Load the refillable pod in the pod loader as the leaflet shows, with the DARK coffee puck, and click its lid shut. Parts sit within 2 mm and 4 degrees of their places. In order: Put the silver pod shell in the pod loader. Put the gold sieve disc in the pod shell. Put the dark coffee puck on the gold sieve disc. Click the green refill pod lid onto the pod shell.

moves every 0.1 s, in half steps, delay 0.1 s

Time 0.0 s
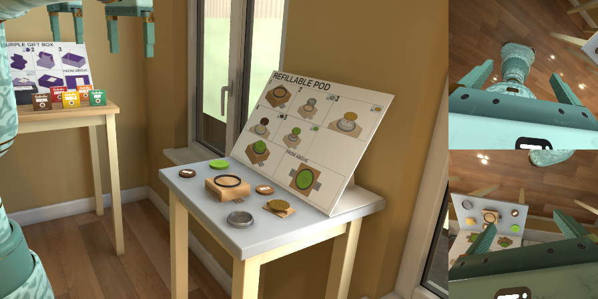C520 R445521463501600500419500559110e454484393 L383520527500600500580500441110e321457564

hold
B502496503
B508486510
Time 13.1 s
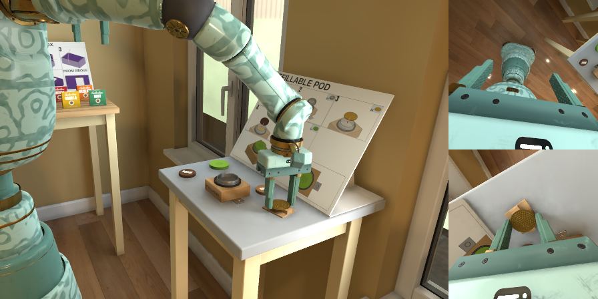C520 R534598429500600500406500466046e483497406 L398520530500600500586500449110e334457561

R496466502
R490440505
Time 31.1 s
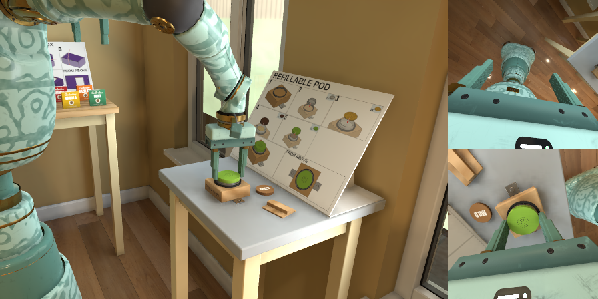C520 R505591449500600500406500466057e479494396 L398520530500600500586500449110e334457561

R500514500
R500520500
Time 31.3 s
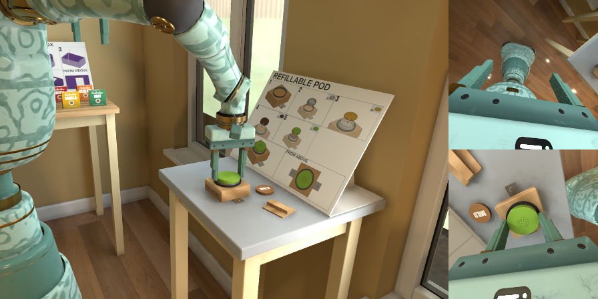C520 R505592449500600500406500466057e479494396 L398520530501600500586499449110e334457561

hold
hold
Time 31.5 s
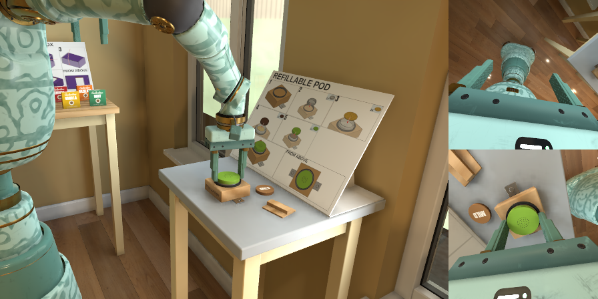C520 R505592449500600500406500467058e479495397 L398520530501600500586499449110e334457561

R500506500
R500500500
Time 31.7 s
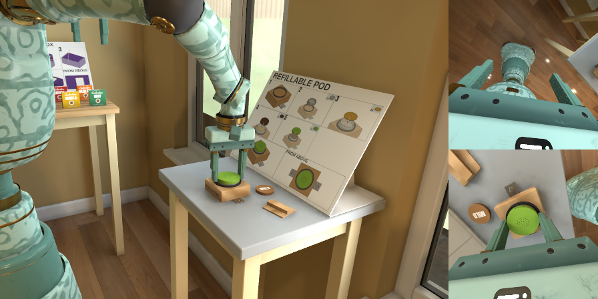C520 R505592449500600500406500467058e479495397 L398520530501600500586499449110e334457561

R500498500
hold
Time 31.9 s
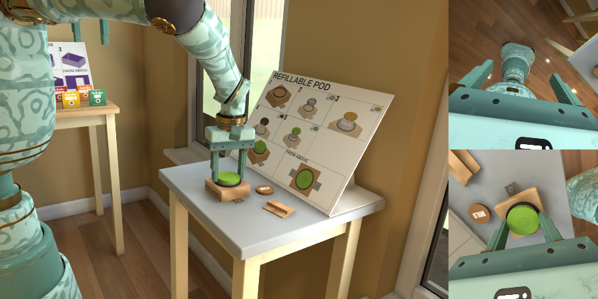C520 R505592449500600500406500467057e479495397 L398520530500600500586500449110e334457561

hold
R500498500501500498515
hold
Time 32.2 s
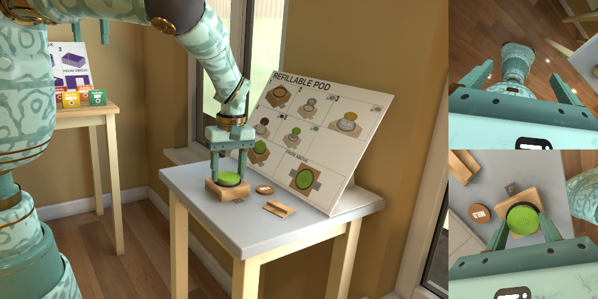C520 R505592449500600500406499466057e479495397 L398520530500600500586500449110e334457561

R498500499500500500500
R498500499
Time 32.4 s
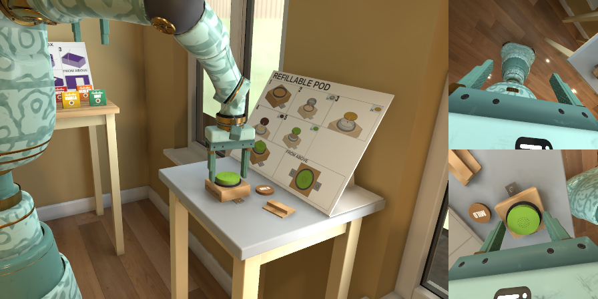C520 R505592449500600500406500466072e479494396 L398520530500600500586500449110e334457561

hold
hold
R500488500
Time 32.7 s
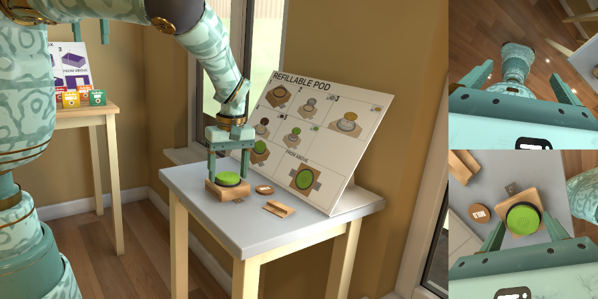C520 R505592449500600500406500466072e479494396 L398520530500600500586500449110e334457561

R500474500
R496452499
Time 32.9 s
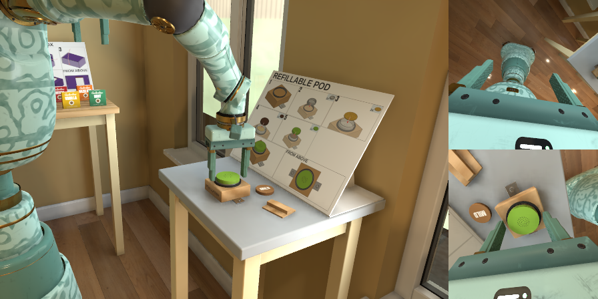C520 R505591449500600500406500466072e479494396 L399520530500600500586500449110e334457561

R490436499e479498466 Le500500500
R479422497
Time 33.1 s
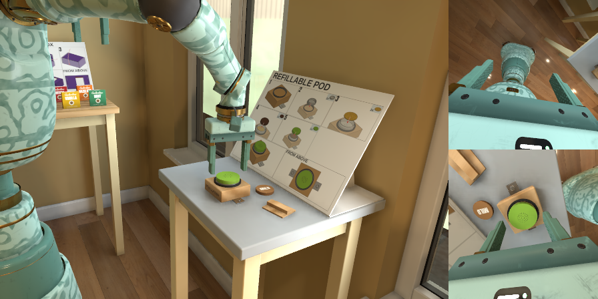C520 R504585449500600500406500467072e478493394 L399520530500600500586500449110e334457561

R464418496
R451422492
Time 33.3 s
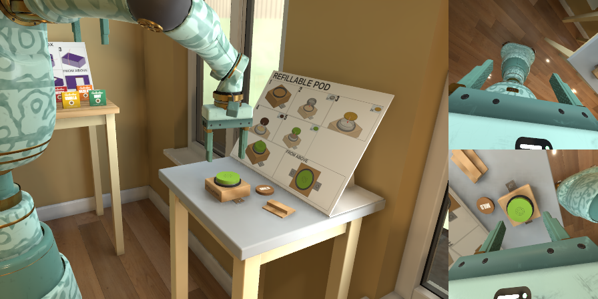C520 R502577449500600500406500467072e475493389 L399520530500600500586500449110e334457561

R444430491
R447442491
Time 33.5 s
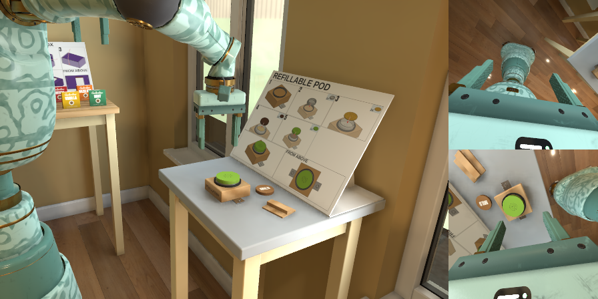C520 R497569448501600500406501467072e471492385 L398520530500600500586500449110e334457561

R454454492e477502475
R466468494e483504483
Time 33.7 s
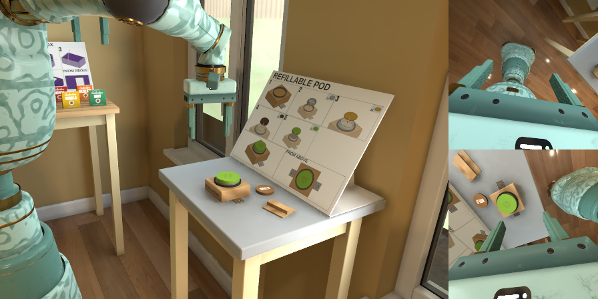C520 R491563447501600500406501467072e468491381 L398520530500600500586500449110e334457561

R479480497
R489490498
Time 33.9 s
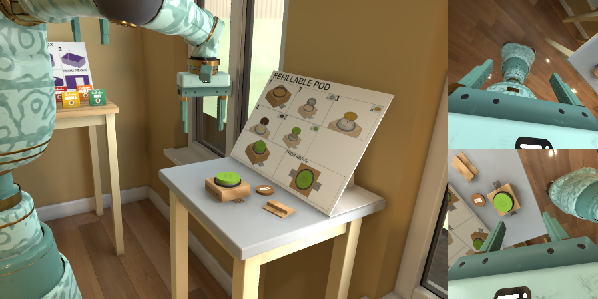C520 R488560446501600500406501467072e466492379 L398520530500600500586500449110e334457561

R494496500
hold
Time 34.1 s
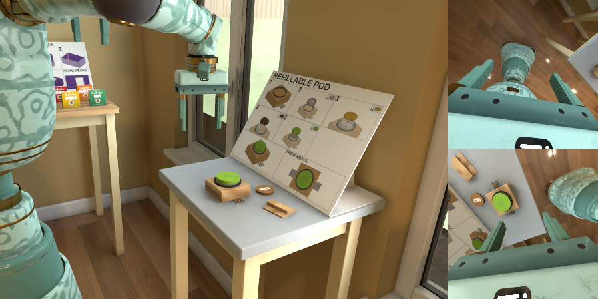C520 R487560446500600500406500467072e465492378 L398520530500600500586500449110e334457561

hold
hold
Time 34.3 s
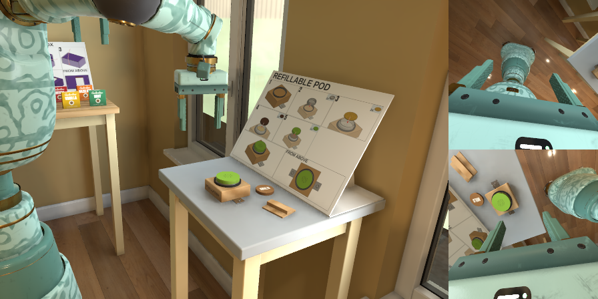C520 R487560447500600500406500467072e466492378 L398520530500600500586500449110e334457561

hold
hold
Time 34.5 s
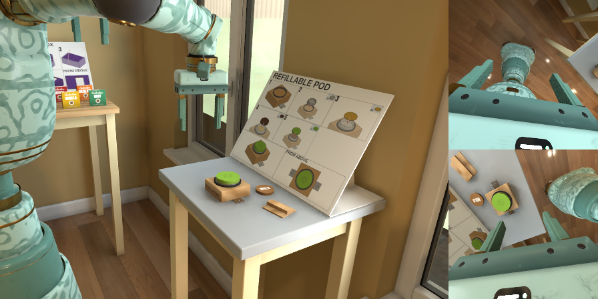C520 R487560447500600500406500467072e466492378 L398520530500600500586500449110e334457561

hold
hold
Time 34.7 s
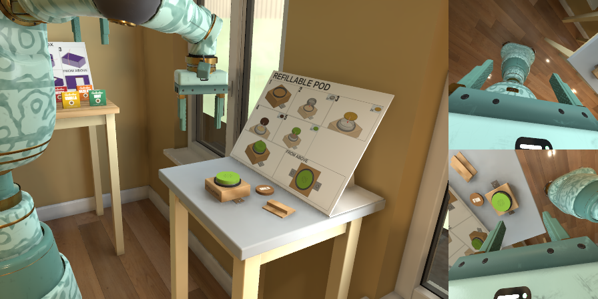C520 R487560447500600500406500467072e466492379 L398520530500600500586500449110e334457561

hold
hold
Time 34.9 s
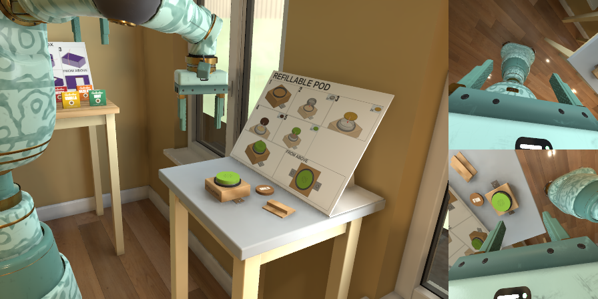C520 R487560447500600500406500467072e466492379 L398520530500600500586500449110e334457561

done
